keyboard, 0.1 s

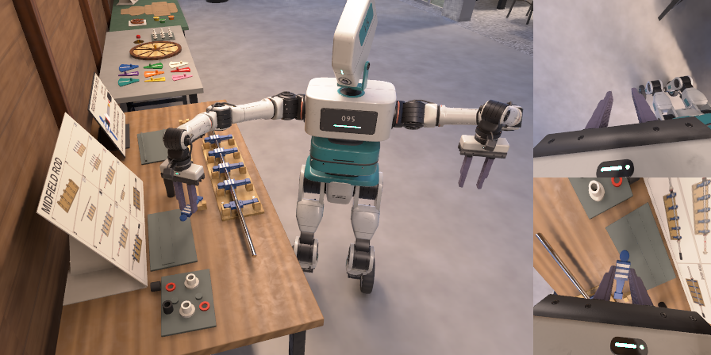R -271 858 1026, 1 100 0, -93 0 36, 31. L 653 808 1068, 0 100 1, -98 0 20, 44. Base. Camera 994, -1 59 81, 100 2 0

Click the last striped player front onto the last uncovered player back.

R> x31 B 12 0 0.0
